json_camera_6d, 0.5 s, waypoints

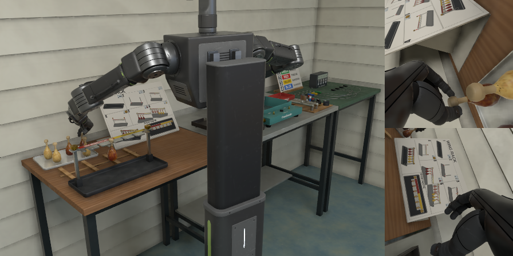R 81 -144 1910, -27 63 73, -93 -35 -4, 50, tips 12 8 105, 20 71 105, 5 70 105, -8 34 55, -18 33 50. L -532 28 1765, -52 64 57, -54 28 -79, 9, tips 13 -23 104, 13 -52 106, 5 -37 62, -8 -33 56, -18 -32 50. Base. Camera 1534, -2 -95 -32
{"right": {"position": [0.081, -0.144, 1.910], "rotation": [-0.230, 0.695, -0.681, -0.934, -0.354, -0.045], "gripper": 0.050, "thumb": [0.012, 0.008, 0.105], "index": [0.020, 0.071, 0.105], "middle": [0.005, 0.070, 0.105], "ring": [-0.008, 0.034, 0.055], "little": [-0.018, 0.033, 0.050]}, "left": {"position": [-0.532, 0.028, 1.765], "rotation": [0.665, 0.719, -0.202, -0.541, 0.277, -0.794], "gripper": 0.009, "thumb": [0.013, -0.023, 0.104], "index": [0.013, -0.052, 0.106], "middle": [0.005, -0.037, 0.062], "ring": [-0.008, -0.033, 0.056], "little": [-0.018, -0.032, 0.050]}, "base": [0.000, 0.000, 0.000]}

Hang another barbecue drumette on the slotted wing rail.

{"right": {"position": [0.080, -0.144, 1.910], "rotation": [-0.230, 0.695, -0.681, -0.934, -0.353, -0.045], "gripper": 0.050, "thumb": [0.012, 0.008, 0.105], "index": [0.020, 0.071, 0.105], "middle": [0.005, 0.070, 0.105], "ring": [-0.008, 0.034, 0.055], "little": [-0.018, 0.033, 0.049]}, "left": {"position": [-0.533, 0.004, 1.758], "rotation": [0.660, 0.721, -0.212, -0.549, 0.270, -0.791], "gripper": 0.000, "thumb": [0.014, -0.035, 0.101], "index": [0.015, -0.041, 0.102], "middle": [0.005, -0.037, 0.057], "ring": [-0.008, -0.033, 0.052], "little": [-0.017, -0.033, 0.047]}, "base": [0.000, 0.000, 0.000]}
